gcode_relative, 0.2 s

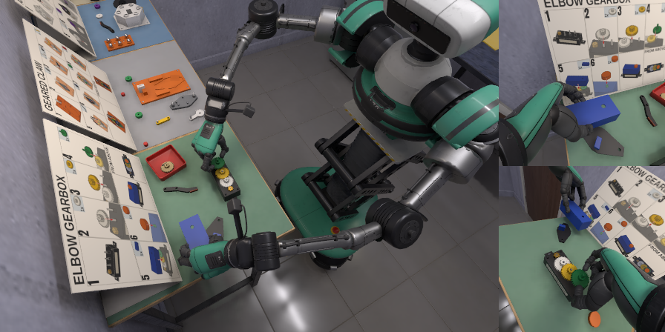R 590 -104 64, -10 18 -98, 88 48 0, 20, tips 17 22 107, 17 70 109, 6 45 63, -10 42 57, -22 42 52. L 733 103 82, 0 -56 -83, -100 0 0, 46, tips 15 -16 124, 23 -77 125, 6 -77 125, -10 -43 55, -22 -42 51. Base. Camera 753 334 795, -28 -45 -85, -88 47 5

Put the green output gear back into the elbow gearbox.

T1 G91 G1 X-0.2 Y0.1 Z-4.5 A0.0 B0.0 C0.0 S5.0
T2 G91 G1 X0.0 Y0.0 Z0.0 A0.0 B0.0 C0.0 S31.5
